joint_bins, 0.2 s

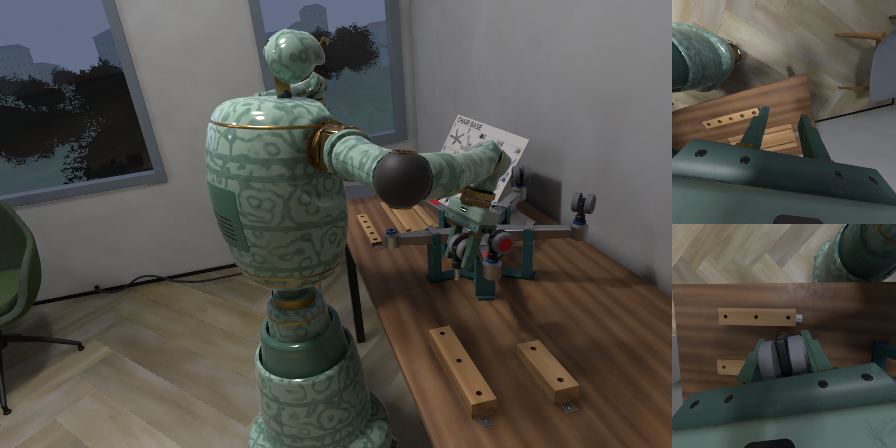R joints 85 115 -88 131 137 -118 69, 180 -468 229, -35 7 -94, 22 97 0, 47. L joints 91 76 -71 103 135 -126 16, 444 436 303, 1 0 -100, 82 57 1, 42. Torso joints 301. Base. Camera -489 -1058 737, 49 77 -41, 81 -58 -13

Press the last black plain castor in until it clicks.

120 102 156 136 154 110 160 84 128 128 128 128 128 128 128 97 128 128 128 128
